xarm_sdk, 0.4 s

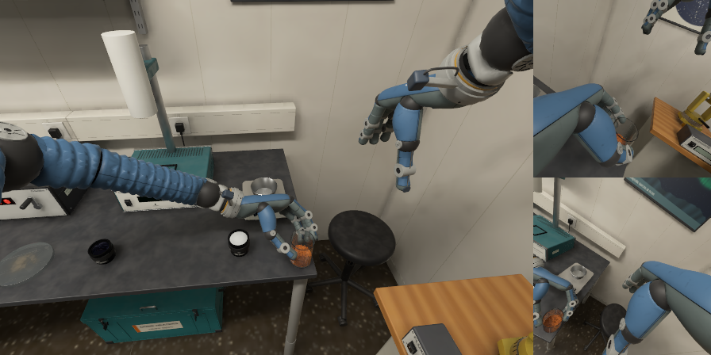R 569 -332 365, 0 0 -100, 100 0 0, 154, tips 26 -17 196, 37 167 199, 7 168 200, -22 168 194. L 552 -154 79, -63 -53 -57, -64 77 0, 62, tips 26 -29 198, 37 -118 200, 7 -117 200, -22 -112 194. Camera 107 -9 702, 77 -7 -63, -10 -100 0
right.set_servo_cartesian([569.4, -332.2, 364.8, -179.9, -0.1, 90.0])
right.set_gripper_position(850)
right.move_thumb(26.3, -17.3, 196.4)
right.move_index(37.1, 167.0, 198.5)
right.move_middle(7.0, 167.8, 199.6)
right.move_ring(-22.1, 168.4, 193.7)
left.set_servo_cartesian([552.4, -154.4, 79.3, -179.7, -55.3, -140.2])
left.set_gripper_position(344)
left.move_thumb(26.2, -29.5, 197.7)
left.move_index(37.1, -117.9, 199.6)
left.move_middle(7.2, -117.2, 199.6)
left.move_ring(-21.7, -111.5, 193.6)

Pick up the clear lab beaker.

right.set_servo_cartesian([569.2, -332.2, 365.0, -179.9, -0.1, 90.0])
left.set_servo_cartesian([567.7, -147.4, 148.1, -179.8, -55.3, -139.0])
left.set_gripper_position(261)
left.move_thumb(27.5, -50.1, 194.0)
left.move_index(36.8, -104.4, 196.9)
left.move_middle(7.4, -108.5, 197.6)
left.move_ring(-21.7, -111.4, 193.7)
